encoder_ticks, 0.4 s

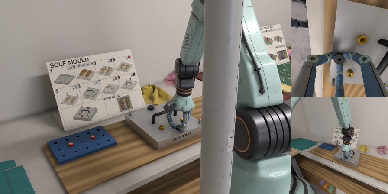R joints 20 27 119 7 25 -4, 385 -145 68, 2 0 -100, 93 -37 2, 25, tips 0 -20 146, 17 10 146, -18 11 146. Torso joints 280. Base. Camera -297 527 657, 73 -53 -44, -58 -82 3
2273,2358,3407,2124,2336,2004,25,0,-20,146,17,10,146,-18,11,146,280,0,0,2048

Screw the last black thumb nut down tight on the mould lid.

2276,2355,3409,2133,2335,2584,10,0,-5,139,-3,0,134,1,-2,135,280,0,0,2048
